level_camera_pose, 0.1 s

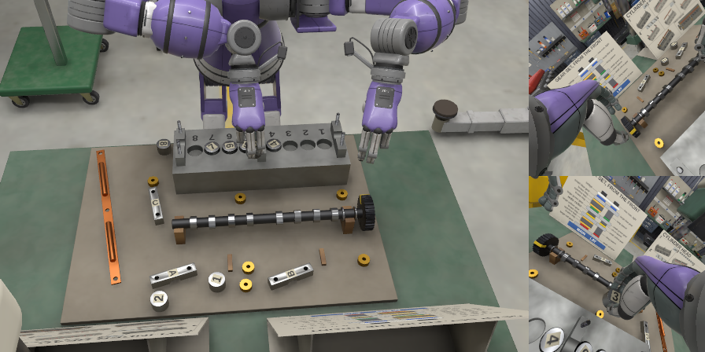R -13 816 789, 0 100 -1, 8 -1 -100, 27, tips 15 25 124, 24 67 125, 6 67 125, -10 42 56. L 219 785 759, 0 100 0, 17 0 99, 44, tips 15 -17 124, 24 -76 125, 6 -76 125, -10 -40 66. Base. Camera 1001, 1 76 65, 100 -1 0
R497704447500600499508499400027t500500500i500500500m500500500r500500500 L555696440500600500517500599044t500500500i500500500m500500500r500500500 B500500500

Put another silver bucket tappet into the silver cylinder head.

R506702457500600500509500400013t502519494i498490497m499489496r500499500
